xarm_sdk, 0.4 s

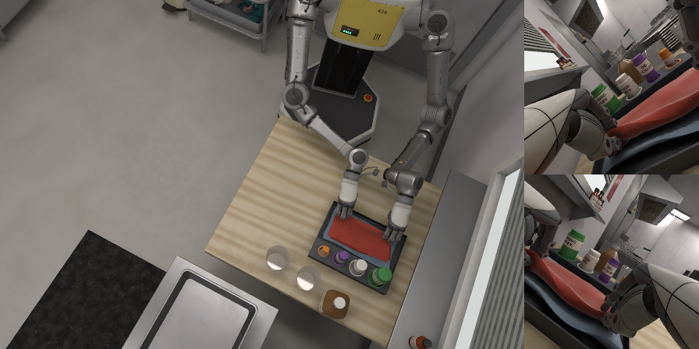R 746 122 57, 44 7 -89, 89 -9 44, 1, tips 17 40 134, 26 56 136, 7 60 135, -12 55 132. L 785 297 55, 44 5 -90, -90 9 -43, 1, tips 17 -42 134, 25 -59 136, 6 -59 137, -11 -55 132. Base. Camera 1264 -148 1578, -36 -5 -93, -25 97 4
right.set_servo_cartesian([745.8, 122.0, 57.4, 153.9, -5.6, 87.0])
right.set_gripper_position(12)
right.move_thumb(16.9, 40.3, 133.9)
right.move_index(26.3, 55.9, 135.9)
right.move_middle(6.6, 60.0, 135.5)
right.move_ring(-11.5, 55.2, 132.1)
left.set_servo_cartesian([784.9, 297.4, 55.3, -154.2, 4.6, -93.3])
left.set_gripper_position(8)
left.move_thumb(17.1, -41.9, 134.1)
left.move_index(25.2, -59.5, 136.1)
left.move_middle(6.5, -58.6, 136.6)
left.move_ring(-11.5, -55.4, 132.0)
base.move(0.0, 0.0, 0.0)

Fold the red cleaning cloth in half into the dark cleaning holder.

right.set_servo_cartesian([745.6, 122.5, 57.3, 153.8, -5.6, 87.0])
right.set_gripper_position(408)
right.move_thumb(13.4, 17.7, 133.8)
right.move_index(25.4, 83.7, 135.1)
right.move_middle(6.4, 83.8, 134.9)
right.move_ring(-11.2, 83.3, 131.2)
left.set_servo_cartesian([784.9, 297.3, 55.4, -154.2, 4.6, -93.3])
left.set_gripper_position(417)
left.move_thumb(13.0, -16.4, 133.7)
left.move_index(25.1, -84.5, 134.9)
left.move_middle(6.5, -83.8, 134.8)
left.move_ring(-11.5, -82.8, 131.8)
